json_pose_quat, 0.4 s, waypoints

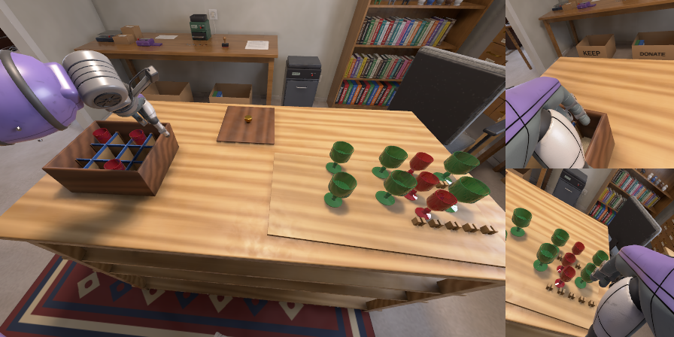R 345 -340 290, 0 0 -100, 100 0 0, 96, tips 15 -12 123, 21 106 124, 4 106 125, -13 107 122. L 501 430 145, 27 -16 -95, -54 -84 0, 44, tips 15 -7 124, 15 -87 126, 7 -44 74, -10 -40 66. Base. Head 20 48. Camera 171 27 458, 63 23 -74, 34 -94 0
{"right": {"position": [0.345, -0.340, 0.290], "rotation": [0.000, -0.707, -0.707, 0.000], "gripper": 0.096, "thumb": [0.015, -0.012, 0.123], "index": [0.021, 0.106, 0.124], "middle": [0.004, 0.106, 0.125], "ring": [-0.013, 0.107, 0.122]}, "left": {"position": [0.501, 0.430, 0.145], "rotation": [0.042, 0.948, -0.278, 0.153], "gripper": 0.044, "thumb": [0.015, -0.007, 0.124], "index": [0.015, -0.087, 0.126], "middle": [0.007, -0.044, 0.074], "ring": [-0.010, -0.040, 0.066]}, "base": [0.000, 0.000, 0.000], "head": [0.347, 0.837]}

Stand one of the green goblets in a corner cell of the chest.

{"left": {"position": [0.519, 0.274, 0.144], "rotation": [0.079, 0.887, -0.424, 0.166], "ring": [-0.010, -0.041, 0.065]}}
